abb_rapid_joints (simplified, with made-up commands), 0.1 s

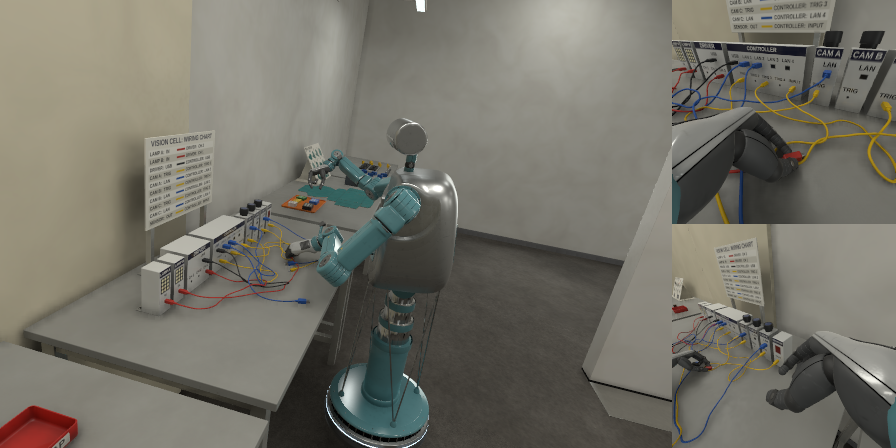R joints 54 51 -4 66 95 -97 -7, 516 -402 233, -23 63 -74, 94 35 1, 16, tips 15 25 125, 15 69 125, 6 43 74. L joints 43 17 -77 107 -14 -87 135, 486 1 13, 46 -49 -75, -73 -69 0, 0, tips 16 -37 123, 16 -58 124, 6 -44 71. Torso joints 296. Base. Camera 49 1510 694, 16 -94 -31, -97 -22 14
T_ROB_R: MoveAbsJ [53.7,51.3,-4.4,66.4,94.7,-97.2,-6.6], v10, fine, tool0;
T_ROB_R: g_MoveTo 15.8;
T_ROB_R: Set_thumb [15.0,25.2,124.6];
T_ROB_R: Set_index [15.4,68.7,125.2];
T_ROB_R: Set_middle [6.1,43.3,74.2];
T_ROB_L: MoveAbsJ [43.0,17.3,-76.7,106.6,-14.0,-87.3,135.2], v10, fine, tool0;
T_ROB_L: g_MoveTo 0.0;
T_ROB_L: Set_thumb [16.2,-36.8,123.5];
T_ROB_L: Set_index [15.9,-57.7,124.5];
T_ROB_L: Set_middle [6.4,-43.9,71.3];
Set_torso [295.9];
Set_base [0.0,0.0,0.0];

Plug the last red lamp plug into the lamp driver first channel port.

T_ROB_R: g_MoveTo 15.9;
T_ROB_R: Set_thumb [15.0,24.9,124.7];
T_ROB_R: Set_index [15.4,68.2,125.2];
T_ROB_R: Set_middle [5.8,43.3,73.6];
T_ROB_L: Set_thumb [17.2,-50.5,118.5];
T_ROB_L: Set_index [18.3,-44.6,119.5];
T_ROB_L: Set_middle [6.4,-43.9,68.9];
